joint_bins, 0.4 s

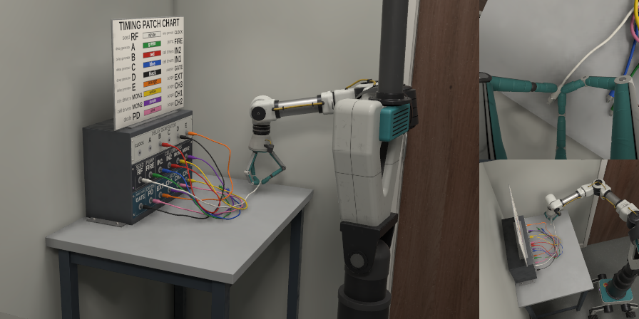R joints 81 67 -90 89 85 -80 1, 571 -507 3, 0 -1 -100, 93 38 0, 5, tips 0 -10 164, 6 6 165, -3 8 165. Torso joints 368. Base. Camera -415 1269 656, 50 -83 -26, -85 -52 2

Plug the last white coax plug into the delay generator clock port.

133 152 124 192 127 127 129 4 128 124 132 132 131 132 123 130 132 128 128 128 128
